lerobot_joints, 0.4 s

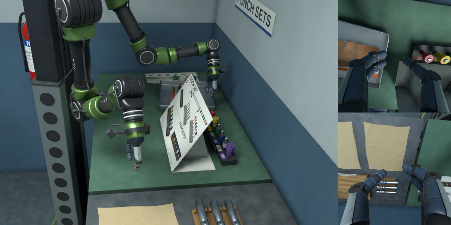R joints 44 -7 138 -15 -94 -162, 307 -478 1098, 0 0 -100, -37 93 0, 34, tips 0 -26 146, 12 25 147, -12 25 147. L joints 17 19 81 41 -100 95, 580 296 960, 0 0 -100, 24 -97 0, 34, tips 0 26 145, 12 -25 147, -12 -25 147. Torso joints 759. Base. Camera 453 -1310 1798, -5 85 -52, 100 8 4
{"right_j1.pos": 43.9, "right_j2.pos": -6.7, "right_j3.pos": 138.1, "right_j4.pos": -15.4, "right_j5.pos": -93.8, "right_j6.pos": -162.1, "right_grip.pos": 27, "right_thumb_x.pos": 0.0, "right_thumb_y.pos": -26.0, "right_thumb_z.pos": 145.5, "right_index_x.pos": 11.5, "right_index_y.pos": 25.0, "right_index_z.pos": 146.6, "right_middle_x.pos": -11.5, "right_middle_y.pos": 25.3, "right_middle_z.pos": 146.5, "left_j1.pos": 16.7, "left_j2.pos": 19.2, "left_j3.pos": 81.2, "left_j4.pos": 40.9, "left_j5.pos": -99.9, "left_j6.pos": 94.8, "left_grip.pos": 27, "left_thumb_x.pos": 0.0, "left_thumb_y.pos": 26.1, "left_thumb_z.pos": 145.2, "left_index_x.pos": 11.5, "left_index_y.pos": -25.1, "left_index_z.pos": 146.8, "left_middle_x.pos": -11.5, "left_middle_y.pos": -25.3, "left_middle_z.pos": 146.7, "t1.pos": 758.5, "forward.pos": 0.0, "left.pos": 0.0, "turn_left.pos": 0.0}

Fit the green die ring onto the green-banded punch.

{"right_j1.pos": 43.9, "right_j2.pos": -6.7, "right_j3.pos": 138.1, "right_j4.pos": -15.5, "right_j5.pos": -93.8, "right_j6.pos": -162.1, "right_grip.pos": 27, "right_thumb_x.pos": 0.0, "right_thumb_y.pos": -26.2, "right_thumb_z.pos": 145.8, "right_index_x.pos": 11.5, "right_index_y.pos": 25.3, "right_index_z.pos": 146.8, "right_middle_x.pos": -11.5, "right_middle_y.pos": 25.6, "right_middle_z.pos": 146.7, "left_j1.pos": 24.1, "left_j2.pos": 16.6, "left_j3.pos": 85.0, "left_j4.pos": 39.9, "left_j5.pos": -95.6, "left_j6.pos": 101.8, "left_grip.pos": 27, "left_thumb_x.pos": 0.0, "left_thumb_y.pos": 26.1, "left_thumb_z.pos": 145.2, "left_index_x.pos": 11.5, "left_index_y.pos": -25.8, "left_index_z.pos": 146.1, "left_middle_x.pos": -11.5, "left_middle_y.pos": -25.4, "left_middle_z.pos": 146.6, "t1.pos": 758.5, "forward.pos": -0.1, "left.pos": 0.1, "turn_left.pos": 0.0}
